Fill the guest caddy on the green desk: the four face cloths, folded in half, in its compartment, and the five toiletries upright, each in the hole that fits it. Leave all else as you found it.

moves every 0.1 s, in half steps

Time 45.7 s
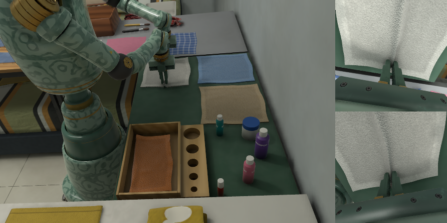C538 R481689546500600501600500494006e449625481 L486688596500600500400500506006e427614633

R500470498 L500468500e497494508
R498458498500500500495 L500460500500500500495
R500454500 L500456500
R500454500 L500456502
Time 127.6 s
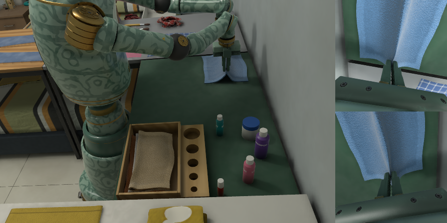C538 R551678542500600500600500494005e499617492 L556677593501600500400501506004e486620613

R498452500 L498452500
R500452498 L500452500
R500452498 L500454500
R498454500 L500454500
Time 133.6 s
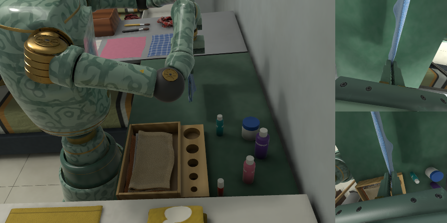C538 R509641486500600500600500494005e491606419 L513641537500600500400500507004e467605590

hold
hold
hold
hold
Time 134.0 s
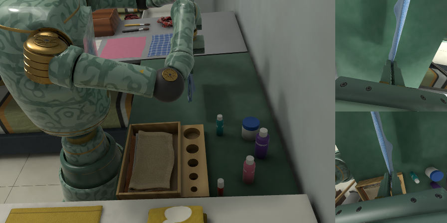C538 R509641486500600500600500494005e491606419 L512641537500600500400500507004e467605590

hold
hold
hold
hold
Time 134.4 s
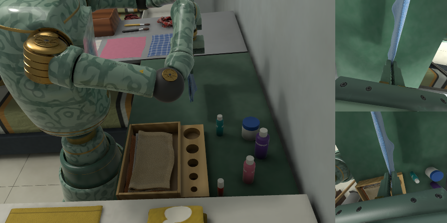C538 R509641486500600500600500494005e491606419 L512641537500600500400500507004e467605590

hold
hold
hold
hold
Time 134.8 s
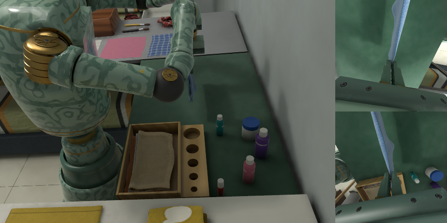C538 R509641486500600500600500494005e491606419 L512641537500600500400500507004e467605590

hold
hold
hold
hold
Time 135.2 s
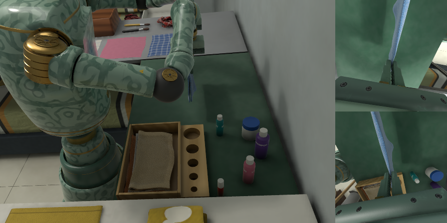C538 R509641486500600500600500494005e491606419 L512641537500600500400500507004e467605590

hold
hold
hold
hold
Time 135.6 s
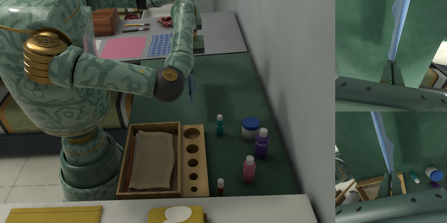C538 R509641486500600500600500494005e491606419 L512641537500600500400500507004e467605590

R497498486 L497498486
R496498470 L496498472
R496498452 L494498452
R493500442 L493498440
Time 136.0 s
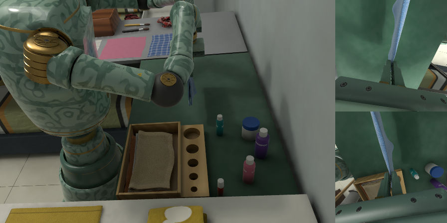C538 R508641479500600500600500494005e491606413 L512641529500600500400500507004e469605586

R493500436 L493498436
R492500434e483506441 L493500436
R492498434e479506444 L493498436
R493500436 L493498436
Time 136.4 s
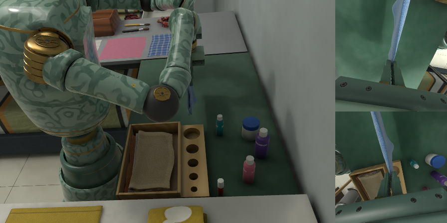C538 R507641467500600500600500494005e487607401 L510641518500600500400500506004e474603577

R495500434 L493498436e518502452
R493500434 L493500436e518506450
R493498436 L493498436
R493500436 L493498436
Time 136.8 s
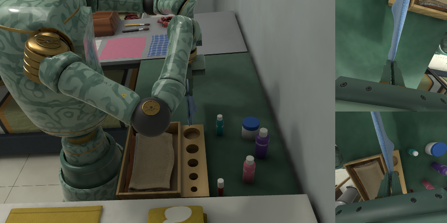C538 R505641452500600500600500494005e482607388 L509641502500600500400500507004e478603567

R495498436 L493498436
R495498434 L493500436
R495500434498500500500e462502453 L495498438
R493500436e460504457 L493498438
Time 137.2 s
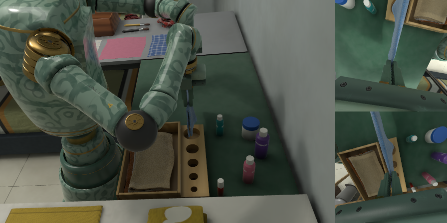C538 R505641440500600500600500494005e474606377 L508641490499600500400499506004e481602555

R493500436 L493498436
R493500436 L493498436500500498500e501504442
R495500436 L493500436
R495500436 L493500436
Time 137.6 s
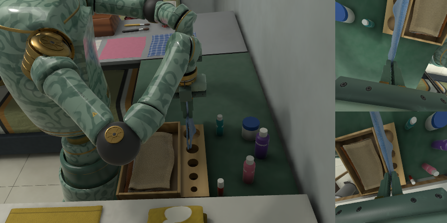C538 R503641424500600500600500494005e465606368 L506641475500600500400500506004e482602542

R495502436 L495500438
R493502434 L495502438
R493504436 L493504436
R495506436e451494470 L493504436
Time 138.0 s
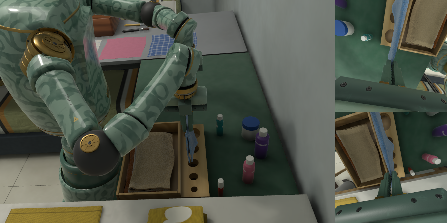C538 R502642411500600500600500494005e455604361 L505642461500600500400500506004e480600529

R494506434e451492472 L495506436
R493506438 L495506440
R496504450 L494506450
R497502464 L495504464e494476470
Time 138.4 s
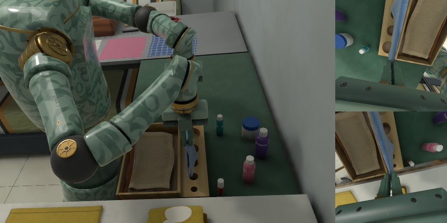C538 R501643400499600500600501494005e446601355 L504643450500600500400500506004e476599516

R498500480 L499502484e501472490
hold
L502498502
hold
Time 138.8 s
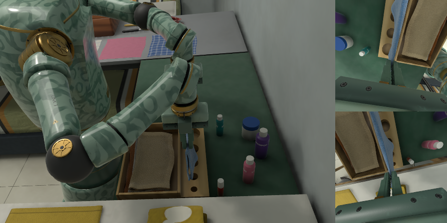C538 R501643398499600500600501494005e444600355 L504643448500600500400500507004e476596514

R498500500
hold
hold
hold
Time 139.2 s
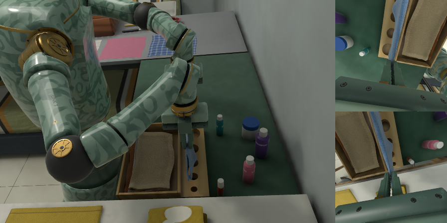C538 R501643398499600500600501494005e444600354 L504643448500600500400500507004e476596514

hold
hold
hold
hold
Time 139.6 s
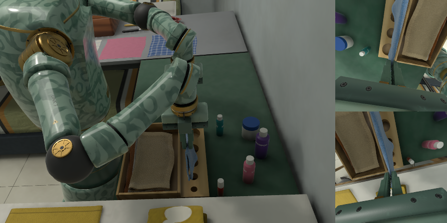C538 R501643398499600500600501494005e444600354 L504643448500600500400500507004e476596514

hold
hold
R498508500 L498506502
R496516500 L496516502
R492524501 L494524502
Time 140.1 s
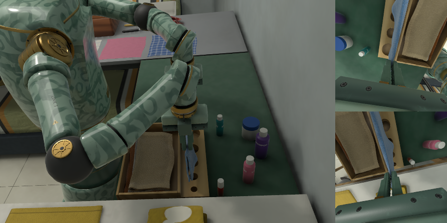C538 R501645398499600500600501494005e444601354 L504645448500600500400500506004e476597514

R490528501 L490528503
R486526501 L486526503
R482522502 L484522503
R476516502 L478516504
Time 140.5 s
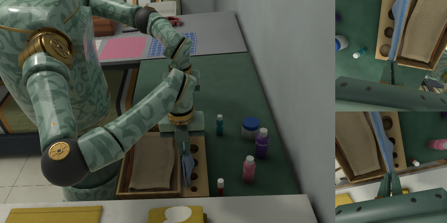C538 R498651398499600500600501494005e441601354 L502651448500600500400500507004e476600516

R472512502 L474512502
R470510503 L470510503
R468508503 L466508503
R468508501 L466510503
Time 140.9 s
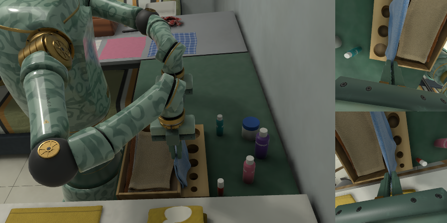C538 R492654398500600499600500494005e437598352 L496653449500600500400500506004e476603518

R468510501 L468510505
R468512503 L468510503
R468512503 L468510503
R468512501 L470512503
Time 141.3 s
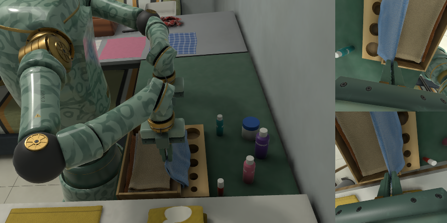C538 R485656399500600500600500494005e433592350 L489656449500600500400500506004e476605520

R470512501 L470512504
R470512503 L470514504
R470512503 L470512503
R470514501 L470512503
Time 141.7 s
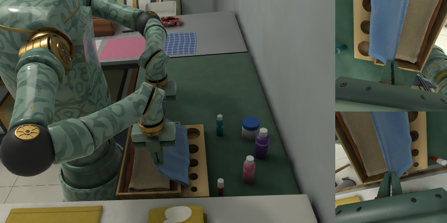C538 R479659399500600500600500494005e431585349 L483658450500600500400500506004e476606521

R470514501 L470514502
R470516501 L470516502
R472516502 L472516502
R472516502 L472516504
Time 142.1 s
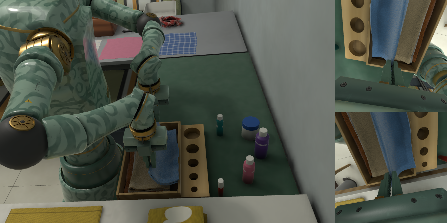C538 R473663400499600500600500494005e430581348 L477662450500600500400500506004e475609522

R474518502 L472518504
R474518500 L474520502
R474520500 L474520502
R474520500 L476520502
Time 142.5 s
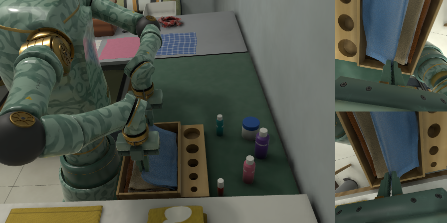C538 R467667400500600500600500494005e429579348 L471666450500600500400500506004e475611522

R476522500 L476520504
R478522502 L476522504
R478522502 L476524502
R478524500 L478524502
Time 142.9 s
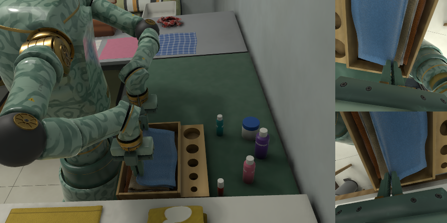C538 R463672400500600500600500494005e429579348 L466671451500600500400500506004e473614522

R478524500 L480522502e490524503
R482518501 L482518503e490522505
R486512501 L488514503500500500500e494512502
R494506501
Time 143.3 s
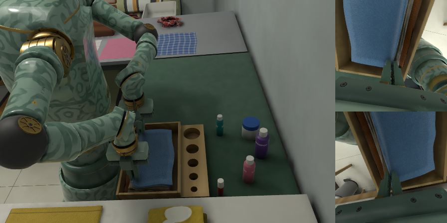C538 R459675400500600500600500494005e429581348 L463675451500600500400500507004e471618522

L498502500
hold
hold
R498498498500498500514 L498498502500500500516
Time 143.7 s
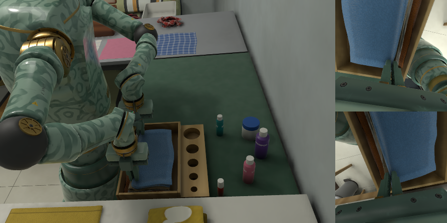C538 R459676400499600500600500494005e429581348 L463676451500600500400500507006e471618522

hold
R500500500500500500500
R500500502 L500500500
R500498502 L500498500
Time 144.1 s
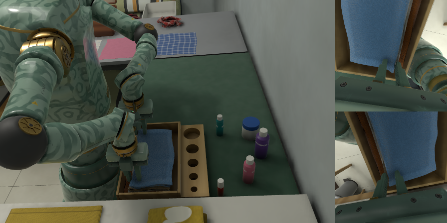C538 R459676400499600500600501494019e429581348 L462676451500600500400500507020e471618523

R498492500500500504500 L498492500500500504500
R498482500501500510500 L498482500499500510500
R498468500501500516500 L498470500501500516500
R502456500502500520508 L502458502502500520507
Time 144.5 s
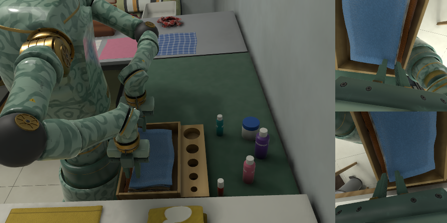C538 R458671400491600500599509494019e429579348 L462671451491600501401491506020e472617523

R512446499502500518500 L514446499502500518500
R528440500501500510512 L530440499501500512511
R550444498500500498500 L550444496500500498500
R570452496499500486508 L570454494499500484509
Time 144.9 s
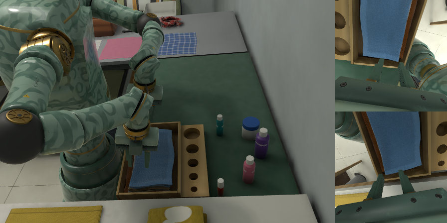C538 R464661400486599501599514494037e429578348 L468660451486599501401486506036e476609522

R584462495498500478500 L582464495498500478500e508472495
R582474495498500478500 L580474495498500478500e504482496
R550486498499502486500 L550486498501500486500e502490496
R518494498 L518494498
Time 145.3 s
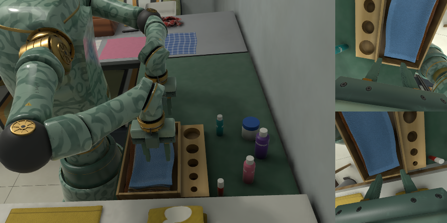C538 R480655399499600500600501494045e431584349 L484654450499600500400499507045e477604522

L502498500500500498500
hold
hold
hold
R498500502 L498500500
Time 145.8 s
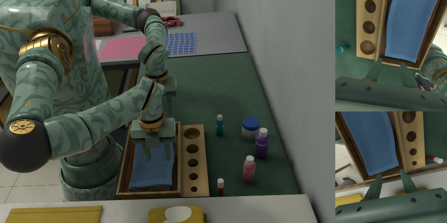C538 R480655399500600500600500494045e431583349 L484654450500600500400500507045e477604521

R498502504 L498500502
hold
hold
hold
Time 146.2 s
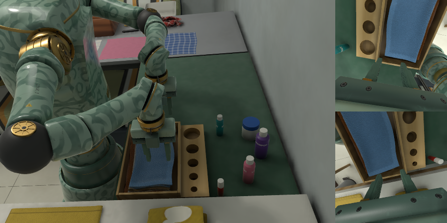C538 R480655399500600500600500494045e431584349 L484655450500600500400500506045e477604522

R506500500500506498500 L499500510
R514502497502514498500 L500500522
R522506496504524496500 L501500538
R526508496504532496497 L500500548
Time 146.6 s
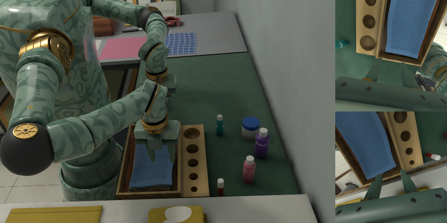C538 R483656399501600501599499484045e431586349 L484655454500600500400500507045e478604526

R528508494504534496500 L500500552
R532508493503536494500 L502500552
R532508493505536494500 L502500550
R530508494505534494500 L500500550
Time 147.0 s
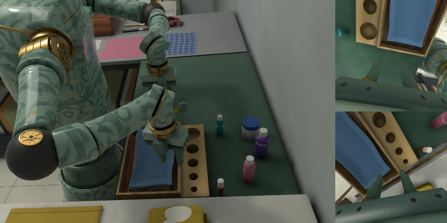C538 R490658397506600504590496456042e432590349 L484655466500600500400500506045e480604537

R530508494503534494500 L500498552e502506550
R532508493504534496500 L500498552
R532508493504536496497 L500500552
R532508493503536494500 L502500552
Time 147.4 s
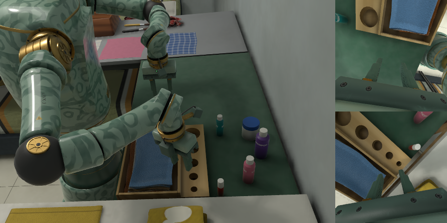C538 R497660396511599504575495434039e433594350 L485655478500600500400500507045e481605548

R530508494505534494500 L500500552
R530506494505534494500 L500500550
R530506494503534494500 L500500550
R531508491504534496500 L502500550
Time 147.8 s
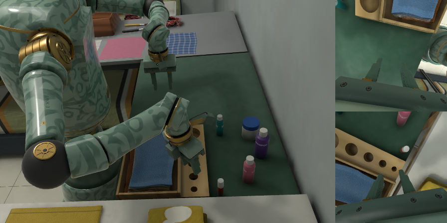C538 R503662394516599504556494417039e435599351 L485655488500600500400500507045e480605559

R531508491506536496500 L502500552e488506549
R530508494503536494497 L500500552e484510549
R530508494503534494500 L500500552e484504549
R529508492503534494500 L500498550
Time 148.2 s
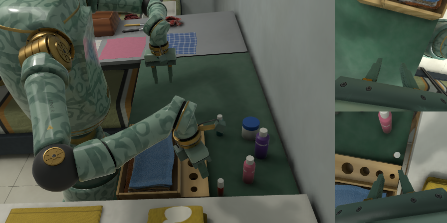C538 R510664393520598503532496405036e437604353 L485655500500600500400500506045e477606570

R531508491503534494500 L500500550
R531508491505534494500 L502500552
R529506492506534496500 L502500552
R527506492504534496500 L500500548
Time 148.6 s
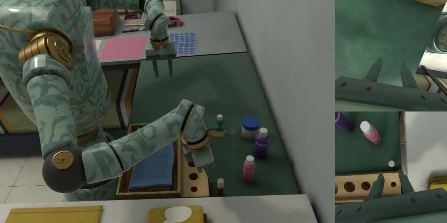C538 R517666391524597500507499400036e440608355 L486655510500600500400500507045e473605580

R524506494502528496500 L499500540
R516506497502520496500 L500500528
R508502497 L499498516
hold
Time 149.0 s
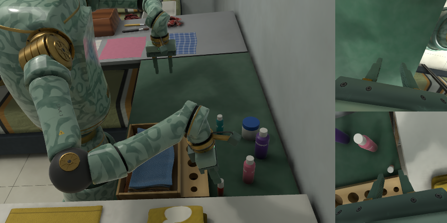C538 R520667390526597498495500400036e441611357 L486655516500600500400500507045e469605586

R500498500500500500500
L500500498
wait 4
R500496498
hold
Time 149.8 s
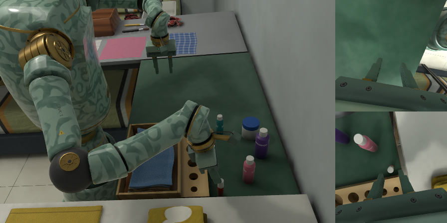C538 R520667390526597498495500400036e442611357 L486655516500600500400500507045e469605586

hold
hold
R502508502
R506518501
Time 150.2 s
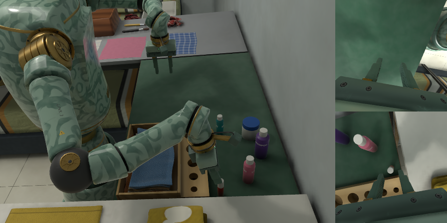C538 R520668390526597498495500400036e442611357 L486655516500600500400500507045e469605586

R510528501500502500500
R512534501502502500497e503530516
R510538501
R506538501500500498500
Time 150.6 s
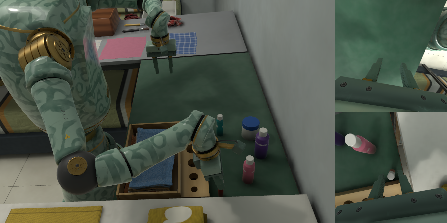C538 R523675390526597499494501400033e443617360 L486655516500600500400500507045e469605586

R502532500
R500522498
R498512500
hold
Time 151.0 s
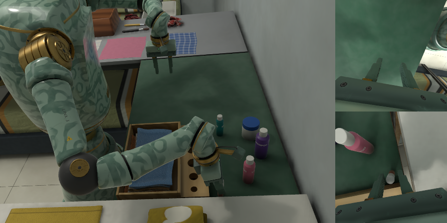C538 R523680390526596499494500400033e442619361 L486655516500600500400500507045e469605586

hold
R500498500
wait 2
R500498500500500500497
hold
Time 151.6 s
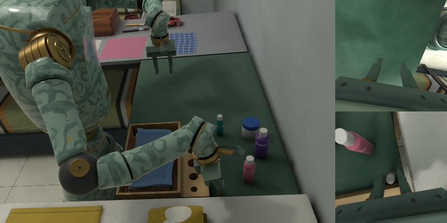C538 R523680390526596499494500400030e442619361 L486655516500600500400500507045e469605586

R498500500500500500497
hold
R500498500500500500497
R500498500
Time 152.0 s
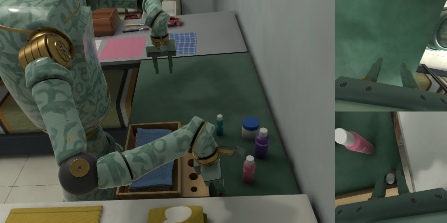C538 R523680390526596499494500400024e442619361 L486655516500600500400500507045e469605586

R500500500500500500497
R498500500
R498498500500500500497
hold
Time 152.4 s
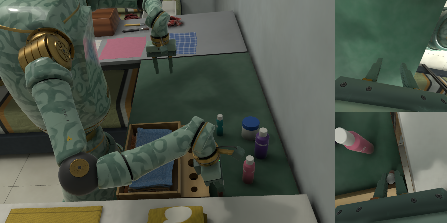C538 R523680390526597499494500400018e442619361 L486655516500600500400500507045e469605586

R500498500500500500497
hold
hold
R500500502500500500497
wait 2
